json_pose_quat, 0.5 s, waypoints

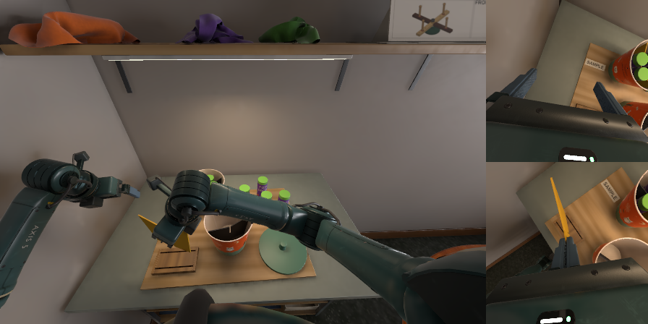R 388 101 230, 27 39 -88, 85 -53 2, 2. L 554 288 227, 51 -3 -86, -5 -100 1, 110. Base. Camera 114 -20 628, 78 -19 -59, -23 -97 0
{"right": {"position": [0.388, 0.101, 0.230], "rotation": [0.106, -0.848, -0.471, -0.217], "gripper": 0.002}, "left": {"position": [0.554, 0.288, 0.227], "rotation": [0.009, 0.965, -0.021, 0.262], "gripper": 0.110}, "base": [0.000, 0.000, 0.000]}

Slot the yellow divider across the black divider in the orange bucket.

{"right": {"position": [0.407, 0.012, 0.274], "rotation": [0.053, -0.946, -0.224, -0.229], "gripper": 0.000}}
